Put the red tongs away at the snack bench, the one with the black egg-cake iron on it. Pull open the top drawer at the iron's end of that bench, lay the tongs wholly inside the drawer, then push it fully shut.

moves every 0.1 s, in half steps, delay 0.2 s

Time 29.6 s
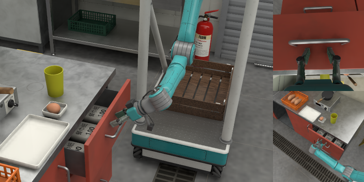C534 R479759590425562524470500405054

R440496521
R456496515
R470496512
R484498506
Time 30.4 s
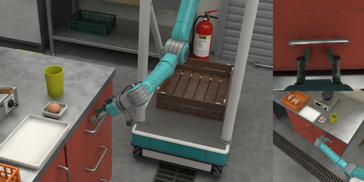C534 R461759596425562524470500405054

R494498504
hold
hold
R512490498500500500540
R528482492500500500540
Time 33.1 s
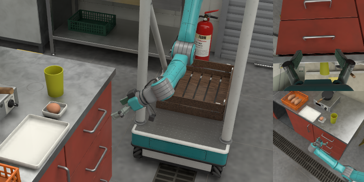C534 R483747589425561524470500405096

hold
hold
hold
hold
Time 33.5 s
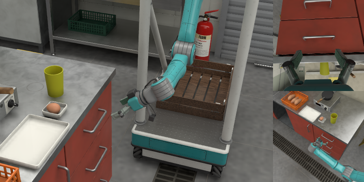C534 R483747589425561524470500405096

done
